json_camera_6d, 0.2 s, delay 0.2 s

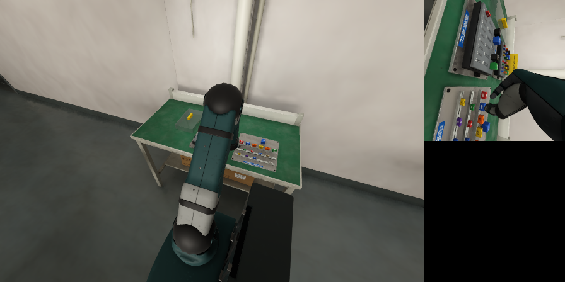R 156 21 960, 60 37 71, -37 -66 66, 6, tips 15 32 124, 15 62 126, 6 44 74. Base. Head -68 46. Camera 1618, 0 -69 -72
{"arm": {"position": [0.156, 0.021, 0.960], "rotation": [-0.714, 0.652, 0.257, -0.367, -0.660, 0.655], "gripper": 0.006, "thumb": [0.015, 0.032, 0.124], "index": [0.015, 0.062, 0.126], "middle": [0.006, 0.044, 0.074]}, "base": [0.000, 0.000, 0.000], "head": [-1.184, 0.804]}

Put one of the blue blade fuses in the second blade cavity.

{"arm": {"position": [0.156, 0.021, 0.961], "rotation": [-0.715, 0.651, 0.256, -0.367, -0.661, 0.655], "gripper": 0.006, "thumb": [0.015, 0.032, 0.124], "index": [0.015, 0.062, 0.126], "middle": [0.006, 0.044, 0.073]}, "base": [0.099, -0.012, -0.250], "head": [-1.182, 0.804]}
